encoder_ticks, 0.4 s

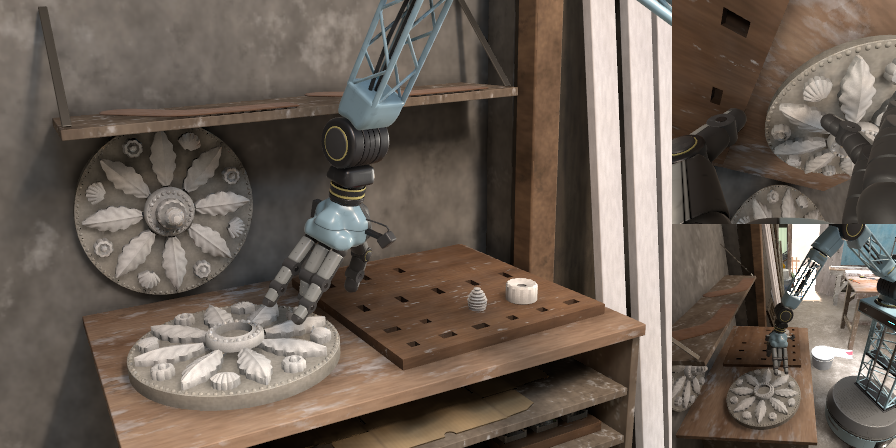R joints 1 46 -3 102 8 18 -99, 795 -39 95, 24 0 -97, 2 100 0, 90, tips 0 -58 176, 30 119 162, 0 56 178, -30 124 157. Torso joints 627. Base. Camera 36 867 541, 61 -75 -27, -78 -62 -5
2060,2573,2015,3210,2140,2254,919,90,0,-58,176,30,119,162,0,56,178,-30,124,157,627,0,0,2048

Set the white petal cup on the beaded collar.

2203,2541,2058,3273,2096,2278,817,71,0,-49,176,30,124,158,0,45,176,-30,124,158,627,0,0,2048
